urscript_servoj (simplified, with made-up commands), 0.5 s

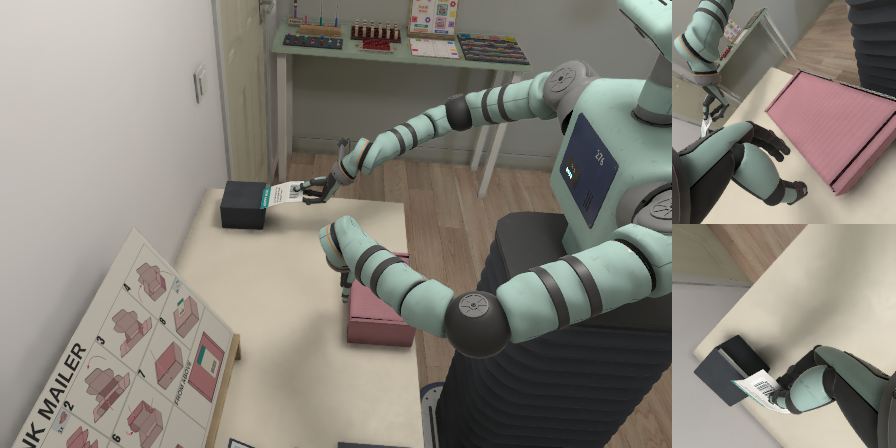R joints 39 47 -49 84 41 -52 -118, 619 -270 125, 99 8 -13, -13 1 -99, 0, tips 13 32 104, 18 39 105, 4 42 105. L joints 65 32 -69 75 110 -73 -26, 486 50 118, 1 19 -98, 6 98 19, 39, tips 13 -14 104, 17 -65 105, 3 -65 105. Torso joints 340. Base. Camera 521 780 907, 0 -77 -64, -100 -5 6
right: servoj([0.6881, 0.8177, -0.8592, 1.4743, 0.7157, -0.9112, -2.0519])
right: rq_move(255)
right: set_thumb([0.013, 0.032, 0.104])
right: set_index([0.018, 0.039, 0.105])
right: set_middle([0.004, 0.042, 0.105])
left: servoj([1.1334, 0.5645, -1.1979, 1.3064, 1.9195, -1.2721, -0.4493])
left: rq_move(132)
left: set_thumb([0.013, -0.014, 0.104])
left: set_index([0.017, -0.065, 0.105])
left: set_middle([0.003, -0.065, 0.105])
set_torso([0.340])
set_base([0.000, 0.000, 0.0000])

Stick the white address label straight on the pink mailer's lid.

right: servoj([0.4892, 0.7435, -0.8156, 1.8501, 0.5045, -1.2286, -1.7483])
right: set_thumb([0.014, 0.047, 0.099])
right: set_index([0.017, 0.033, 0.102])
right: set_middle([0.004, 0.038, 0.103])
left: servoj([1.1332, 0.5632, -1.1977, 1.3035, 1.9199, -1.2723, -0.4511])
left: rq_move(131)
left: set_middle([0.003, -0.066, 0.105])
